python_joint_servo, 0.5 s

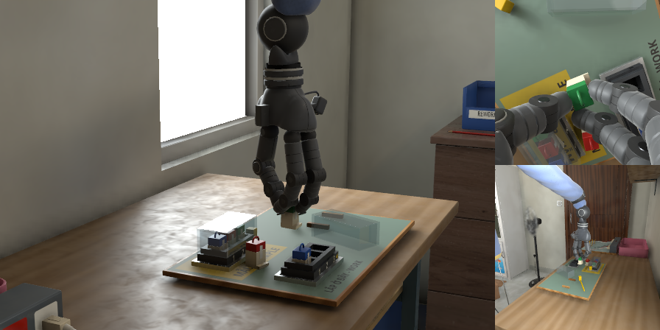R joints 112 2 -111 89 -70 24 32, 744 170 99, -3 0 -100, -81 58 3, 5, tips 0 -16 176, 15 19 178, -15 5 176. Torso joints 545. Camera 448 1283 406, 30 -93 -21, -95 -31 0
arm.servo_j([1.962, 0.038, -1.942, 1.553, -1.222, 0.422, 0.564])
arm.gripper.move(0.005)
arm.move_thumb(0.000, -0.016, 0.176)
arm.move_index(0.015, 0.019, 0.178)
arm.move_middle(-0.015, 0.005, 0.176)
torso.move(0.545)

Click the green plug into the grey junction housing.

arm.servo_j([1.950, -0.012, -1.900, 1.593, -1.219, 0.425, 0.592])
arm.gripper.move(0.000)
arm.move_thumb(0.000, -0.010, 0.174)
arm.move_index(0.015, 0.011, 0.175)
arm.move_middle(-0.015, 0.004, 0.175)
